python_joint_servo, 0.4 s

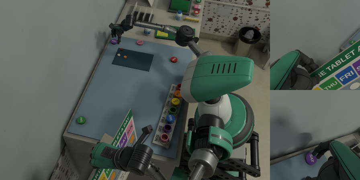R joints 124 52 -90 65 64 -78 67, 739 -435 73, 11 11 -99, 64 -77 -2, 55, tips 15 12 124, 24 82 125, 6 82 125, -10 40 66, -21 39 60. L joints 157 68 -73 71 93 -106 -4, 496 461 365, 14 -3 -99, -97 20 -14, 0, tips 14 -39 124, 23 -53 125, 5 -53 125, -10 -43 56, -22 -42 51. Torso joints 71. Base. Camera 335 755 1172, 13 -59 -79, -97 -25 2
right.servo_j([2.169, 0.902, -1.569, 1.131, 1.113, -1.358, 1.172])
right.gripper.move(0.055)
right.move_thumb(0.015, 0.012, 0.124)
right.move_index(0.024, 0.082, 0.125)
right.move_middle(0.006, 0.082, 0.125)
right.move_ring(-0.010, 0.040, 0.066)
right.move_little(-0.021, 0.039, 0.060)
left.servo_j([2.744, 1.194, -1.268, 1.242, 1.617, -1.852, -0.071])
left.gripper.move(0.000)
left.move_thumb(0.014, -0.039, 0.124)
left.move_index(0.023, -0.053, 0.125)
left.move_middle(0.005, -0.053, 0.125)
left.move_ring(-0.010, -0.043, 0.056)
left.move_little(-0.022, -0.042, 0.051)
torso.move(0.071)
base.move(0.000, 0.000, 0.000)

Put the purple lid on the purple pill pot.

right.servo_j([2.142, 0.759, -1.571, 0.842, 1.072, -1.324, 1.173])
left.servo_j([2.747, 1.192, -1.267, 1.241, 1.616, -1.855, -0.070])
left.move_thumb(0.014, -0.050, 0.120)
left.move_index(0.023, -0.048, 0.123)
left.move_middle(0.006, -0.047, 0.123)
left.move_ring(-0.010, -0.042, 0.056)
left.move_little(-0.021, -0.042, 0.051)
